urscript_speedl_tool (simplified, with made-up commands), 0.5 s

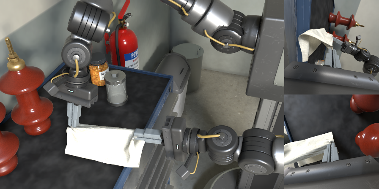R -211 567 600, -19 96 -19, -93 -11 35, 2. L -27 559 537, -94 12 32, -12 -99 4, 2. Camera 656, -2 62 78, 100 4 0

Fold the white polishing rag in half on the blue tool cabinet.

right: speedl(in_tool([-0.003, 0.000, 0.000, 0.00, 0.00, 0.00]), a=5)
right: rq_move(254)
left: speedl(in_tool([-0.003, 0.000, 0.001, 0.00, 0.00, 0.00]), a=5)
left: rq_move(255)
